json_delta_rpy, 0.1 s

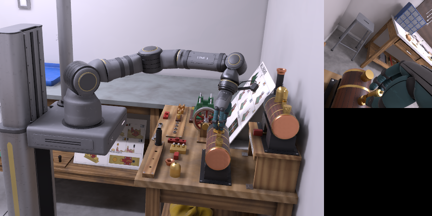R 545 -33 171, 0 -2 -100, -42 -91 2, 11, tips 13 27 104, 20 50 105, 4 52 106. Base. Camera 505 -1173 636, -13 93 -34, 99 15 4

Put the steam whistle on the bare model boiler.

{"arm": {"position": {"x": -0.3, "y": 0.2, "z": 0.2}, "rotation": {"roll": -0.2, "pitch": -0.2, "yaw": 13.0}, "grip": 0.21, "middle": {"middle_x": 0.0, "middle_y": 1.2, "middle_z": -0.2}}}
